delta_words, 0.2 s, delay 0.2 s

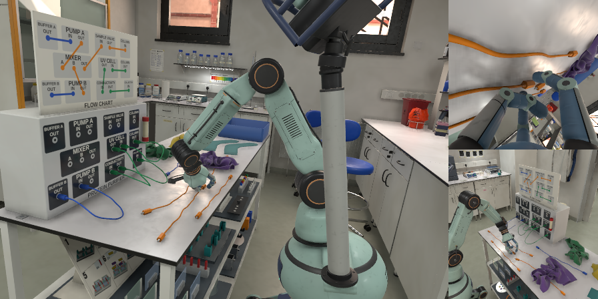R -52 447 1079, 21 73 65, 20 -68 70, 38, tips 0 28 102, 23 14 146, -23 13 146. Base. Camera 455, 2 25 97, 100 -8 0

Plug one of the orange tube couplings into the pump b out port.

R down 2 tipaway 0 close 8t500500500i492495500m508495500 B500500500
